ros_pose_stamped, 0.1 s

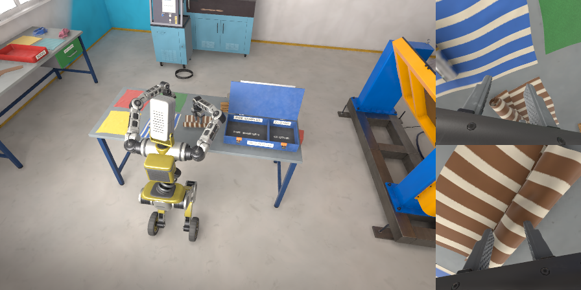R 519 -132 49, 0 0 -100, -59 -81 0, 46. L 568 98 123, 0 -17 -99, 81 -57 10, 50. Base. Camera -967 -460 1386, 68 7 -73, 13 -99 2
right_pose: {position: {x: 0.5191, y: -0.1325, z: 0.0488}, orientation: {x: 0.951, y: -0.310, z: -0.001, w: 0.002}}
right_gripper: {position: 0.0461}
left_pose: {position: {x: 0.5677, y: 0.0977, z: 0.1233}, orientation: {x: 0.886, y: 0.455, z: -0.040, w: 0.075}}
left_gripper: {position: 0.0498}
base: {forward: 0.0000, left: 0.0000, turn_left: 0.000}

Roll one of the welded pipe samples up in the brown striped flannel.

right_pose: {position: {x: 0.5208, y: -0.1335, z: 0.0452}, orientation: {x: 0.951, y: -0.310, z: 0.000, w: 0.001}}
left_pose: {position: {x: 0.5680, y: 0.0976, z: 0.1229}, orientation: {x: 0.886, y: 0.455, z: -0.041, w: 0.075}}
base: {forward: 0.0002, left: 0.0001, turn_left: 0.000}
